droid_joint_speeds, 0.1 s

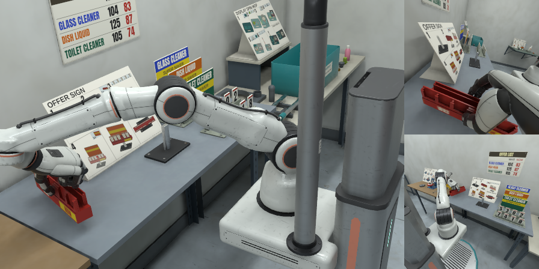R joints -47 51 52 -81 130 111, 620 354 940, 33 -11 -94, -25 -97 3, 39, tips 22 37 176, 34 96 178, 9 96 177, -15 61 80, -31 60 72. Torso joints 452. Base. Camera -358 980 1626, 52 -72 -46, -83 -55 -7

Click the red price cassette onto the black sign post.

[0.00, -0.25, 0.29, 0.14, -0.46, 0.01, 0.83, 0.000, 0.000, 0.000, 0.000, 0.000, 0.000, 0.000, 0.000, 0.000, 0.000, 0.000, 0.000, 0.000, 0.000, 0.000, 0.000, 0.000, 0.000, 0.00]
